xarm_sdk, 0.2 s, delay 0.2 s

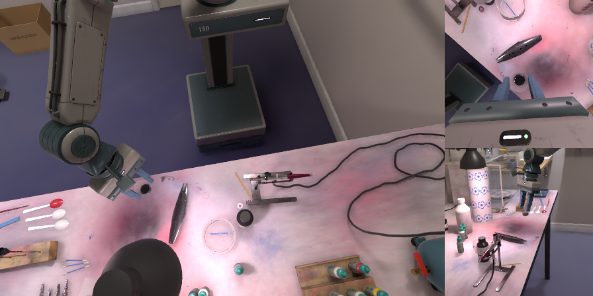R 670 -297 135, 17 19 -97, 74 -67 0, 38. Camera 843 -93 697, -39 2 -92, 17 98 -5
arm.set_servo_cartesian([670.3, -297.0, 135.3, -179.9, -14.5, 47.8])
arm.set_gripper_position(295)

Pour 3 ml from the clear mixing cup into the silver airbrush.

arm.set_servo_cartesian([677.1, -212.3, 176.7, -179.8, -4.7, 58.1])
arm.set_gripper_position(285)
